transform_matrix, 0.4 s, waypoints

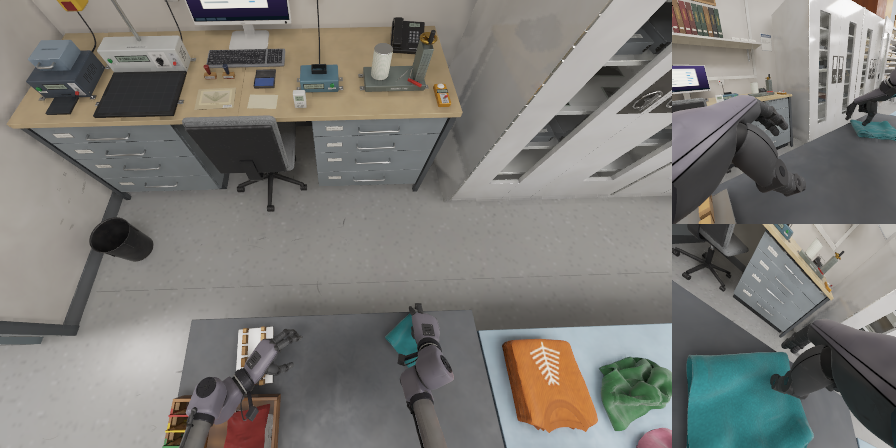R 261 -274 818, 6 -11 -99, 99 -10 7, 53, tips 19 36 124, 26 102 125, 5 106 125, -11 40 66, -27 38 59. L 197 128 900, 13 -68 -72, -88 26 -41, 73, tips 15 -3 124, 24 -91 126, 5 -91 126, -11 -40 66, -27 -37 60. Base. Camera 220 -2 1775, 41 -1 -91, -3 -100 0
right matrix: 0.106 0.993 0.057 0.261 0.989 -0.099 -0.110 -0.274 -0.104 0.068 -0.992 0.818; gripper: 0.053; thumb: 0.019 0.036 0.124; index: 0.026 0.102 0.125; middle: 0.005 0.106 0.125; ring: -0.011 0.040 0.066; little: -0.027 0.038 0.059
left matrix: -0.464 -0.876 0.133 0.197 -0.683 0.258 -0.683 0.128 0.564 -0.408 -0.718 0.900; gripper: 0.073; thumb: 0.015 -0.003 0.124; index: 0.024 -0.091 0.126; middle: 0.005 -0.091 0.126; ring: -0.011 -0.040 0.066; little: -0.027 -0.037 0.060
base: 0.000 0.000 0.000

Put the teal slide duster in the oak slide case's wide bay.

right matrix: 0.048 0.921 -0.386 0.289 0.998 -0.062 -0.024 -0.270 -0.046 -0.384 -0.922 0.812; thumb: 0.020 0.036 0.124; index: 0.026 0.106 0.124; middle: 0.005 0.107 0.125; ring: -0.011 0.041 0.066
left matrix: -0.464 -0.876 0.133 0.197 -0.683 0.258 -0.683 0.129 0.564 -0.408 -0.718 0.900; index: 0.025 -0.091 0.126; middle: 0.005 -0.090 0.126
